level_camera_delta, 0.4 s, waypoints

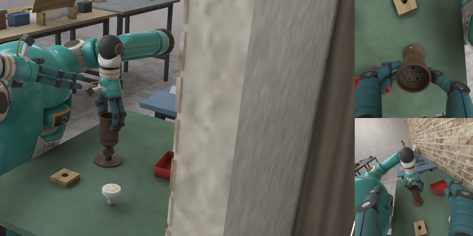R -274 370 1144, 57 25 78, 78 13 -61, 126, tips 0 -75 146, 12 74 147, -12 74 147. L -166 581 1323, 0 100 0, -64 0 77, 51, tips 0 35 145, 12 -33 147, -12 -33 147. Camera 1563, 3 38 92, 100 -7 0

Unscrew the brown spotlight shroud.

R500500500 L501500500500494500484t500470490i500523494m500523494
